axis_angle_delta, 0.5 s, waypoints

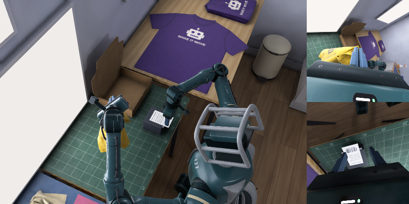R 352 -223 167, 0 0 -100, 0 100 0, 67. L 506 68 557, 47 -73 -50, -51 -69 51, 2. Base. Camera 67 729 1579, 23 -56 -79, -89 -45 6

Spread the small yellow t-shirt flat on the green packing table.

right position: 0.0 0.0 0.0; gripper: 4.3
left position: -0.5 1.3 6.1; rotation: -0.61 -0.59 0.53 0.2; gripper: 0.0
base: 0.0 0.0 0.0
